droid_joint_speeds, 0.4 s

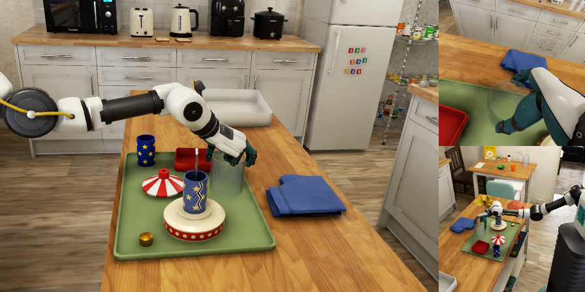R joints 45 18 50 14 -52 36, 682 -411 97, 27 33 -91, 77 -64 0, 88, tips 15 -5 124, 23 98 125, 6 98 125, -10 42 56, -22 41 51. Torso joints 416. Base. Camera 83 -1068 535, 59 69 -41, 77 -63 6

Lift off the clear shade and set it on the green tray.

[0.00, 0.03, 0.16, 0.01, -0.16, 0.03, 0.03, 0.000, 0.005, 0.002, 0.000, -0.006, 0.002, 0.000, -0.013, 0.000, 0.000, -0.001, 0.026, 0.001, -0.004, 0.019, 0.000, 0.000, 0.000, 0.000]
